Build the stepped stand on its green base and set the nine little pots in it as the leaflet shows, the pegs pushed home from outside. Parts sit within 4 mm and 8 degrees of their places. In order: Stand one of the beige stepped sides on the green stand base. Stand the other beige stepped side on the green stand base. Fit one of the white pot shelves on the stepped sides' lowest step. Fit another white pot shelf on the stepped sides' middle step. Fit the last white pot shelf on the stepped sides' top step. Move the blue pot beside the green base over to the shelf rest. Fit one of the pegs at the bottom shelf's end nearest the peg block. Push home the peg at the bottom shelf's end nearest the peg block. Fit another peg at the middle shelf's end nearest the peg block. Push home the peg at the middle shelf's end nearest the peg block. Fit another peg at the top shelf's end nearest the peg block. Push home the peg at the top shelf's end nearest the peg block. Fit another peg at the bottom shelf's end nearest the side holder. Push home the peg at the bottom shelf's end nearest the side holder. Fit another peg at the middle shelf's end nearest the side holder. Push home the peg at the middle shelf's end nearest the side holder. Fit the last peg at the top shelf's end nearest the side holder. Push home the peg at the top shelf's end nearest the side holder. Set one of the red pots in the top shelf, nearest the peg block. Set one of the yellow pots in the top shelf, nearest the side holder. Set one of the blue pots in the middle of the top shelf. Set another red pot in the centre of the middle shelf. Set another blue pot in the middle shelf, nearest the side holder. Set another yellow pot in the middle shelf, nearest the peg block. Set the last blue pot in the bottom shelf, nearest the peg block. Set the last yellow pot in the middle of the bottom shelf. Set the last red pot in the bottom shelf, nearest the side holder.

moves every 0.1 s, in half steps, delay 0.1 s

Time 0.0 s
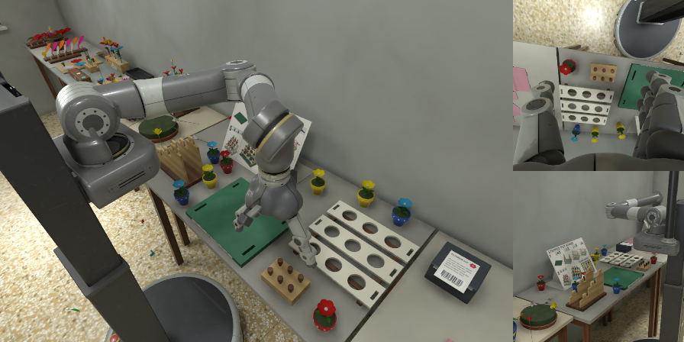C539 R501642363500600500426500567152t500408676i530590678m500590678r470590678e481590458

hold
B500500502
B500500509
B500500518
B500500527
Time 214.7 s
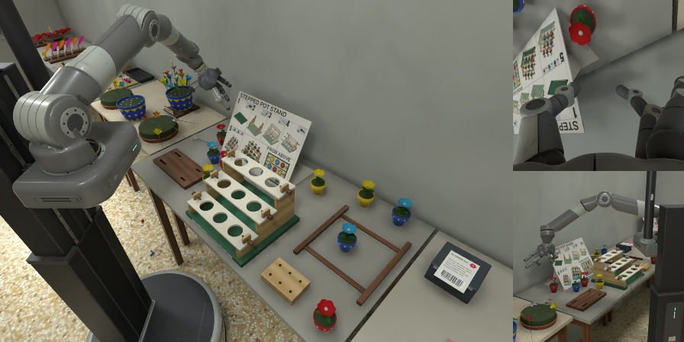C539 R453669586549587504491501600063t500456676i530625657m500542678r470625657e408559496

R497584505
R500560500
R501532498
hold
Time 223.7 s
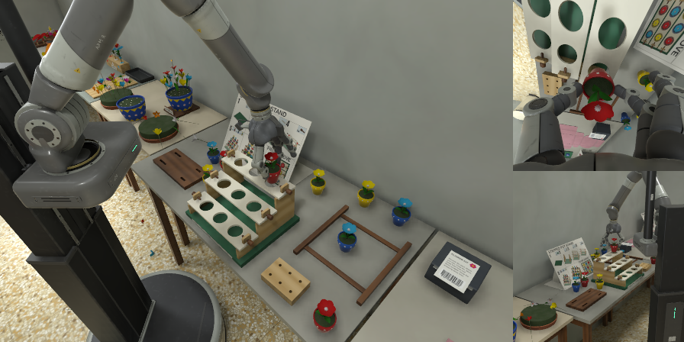C539 R501659448513599491554500584054t500460676i530594676m500537678r470594677e443513417

R498524501
R500528500
R500532500
R500528500
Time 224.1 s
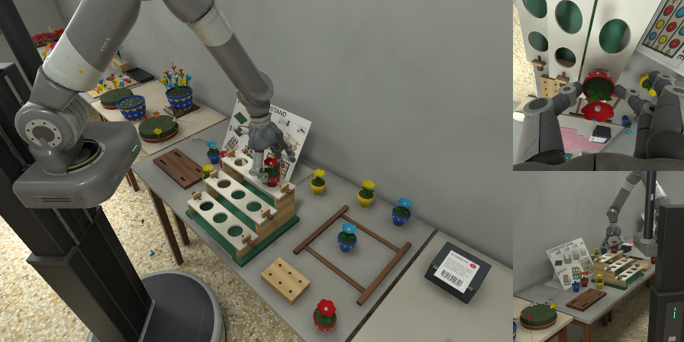C539 R501664448513599491554500584054t500460676i530594676m500537678r470594677e445516419

R501520502
hold
hold
R499498498502500499500
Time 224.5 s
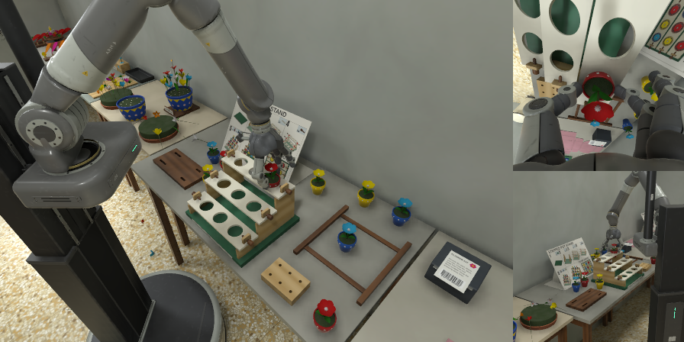C539 R501669448513599491554501584054t500460676i530594676m500537678r470594677e448519421

hold
hold
hold
R500500500t500504499m500494499
Rt500501500m500499500
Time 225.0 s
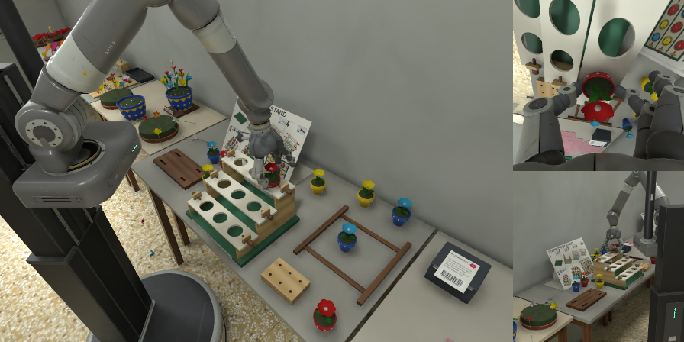C539 R501669448513599492554500584054t500460676i530594676m500537678r470594677e448519420

Rt500498500m500501500
Rt500497500m500503500
Rt500496500m500503500
Ri500502499r500502499
Ri500512494m500502500r500513494
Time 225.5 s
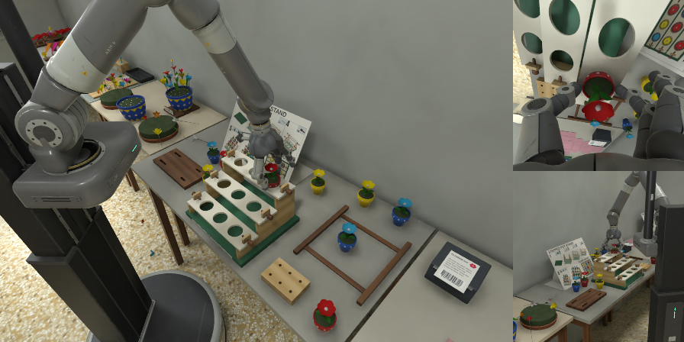C539 R501669448513599492554500584060t500457676i530594676m500541678r470594677e448519420

Ri500516491r500517491
Ri500521488r500517490
R500498500i500515491r500514490
Ri500510493r500513490
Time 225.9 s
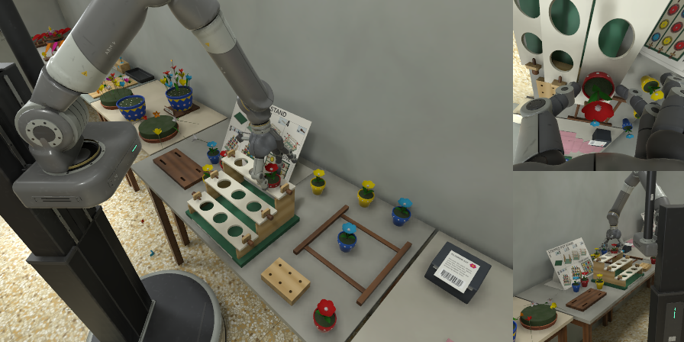C539 R501669448513599492554500584063t500456676i530613666m500542678r470611668e448519420

R500496500i500509493r500511491
R500486500
R500468500
R498452499r500502498
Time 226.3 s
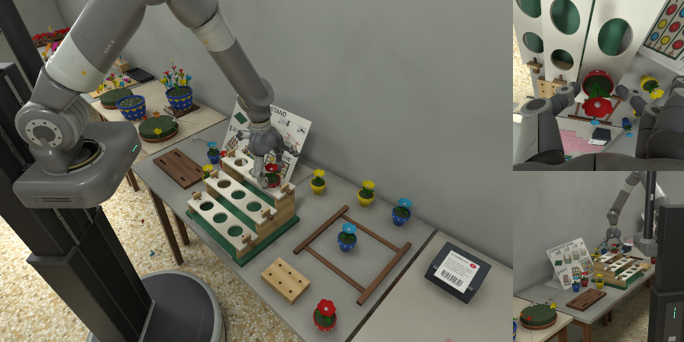C539 R501667448513599492554500584063t500456676i530624658m500542678r470623658e447518420

R498440499
R505434503500504500500
R515432510502508501500
R528444517507516502500
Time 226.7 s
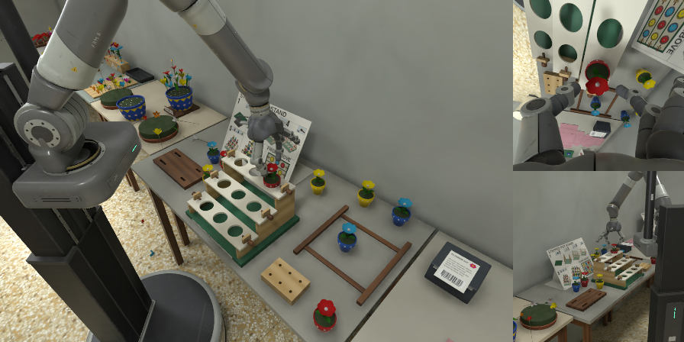C539 R502653448514599492555499583063t500456676i530624657m500542678r470624657e440511416

R542464526509524504500
R552486529509530504500
R555506534511532503500
R554520537511532503500
